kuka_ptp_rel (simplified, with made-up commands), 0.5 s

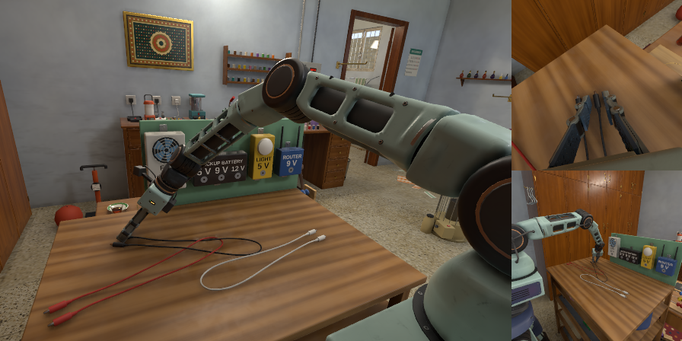R joints -4 75 25 61 17 26 -73, 710 335 24, 26 56 -79, 91 -42 0, 26. Torso joints 442. Base. Camera -43 327 470, 84 -43 -33, -44 -90 6

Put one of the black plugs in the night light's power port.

PTP_REL {A1 0.15, A2 -0.32, A3 0.11, A4 0.57, A5 0.03, A6 -0.25, A7 -0.07}
GRIP(0.3)
